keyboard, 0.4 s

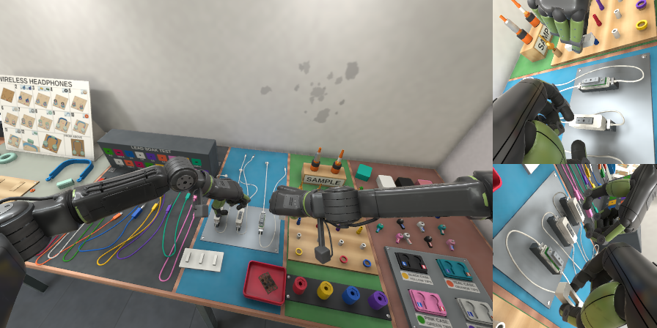R 107 510 361, 12 86 49, -97 0 25, 6, tips 15 32 124, 16 60 126, 6 45 63, -10 43 56, -22 42 51. L -43 528 371, 3 100 2, -92 4 -39, 14, tips 17 -27 106, 17 -68 107, 6 -44 74, -10 -39 65, -21 -39 60. Base. Camera 586, 0 67 74, 100 0 0

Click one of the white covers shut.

R> a52 f21 s4 q3 x6 L> a60 r5 w4 q15 ring 0 -1 1
